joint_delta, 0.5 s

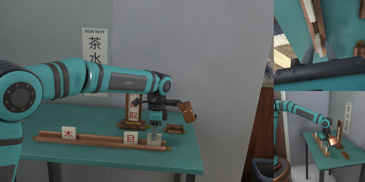R joints 42 12 94 0 74 51, 592 -472 62, 0 0 -100, 100 -5 0, 33. Camera -356 -408 612, 93 1 -36, 3 -100 4

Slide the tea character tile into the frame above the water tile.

R500499490500512500467
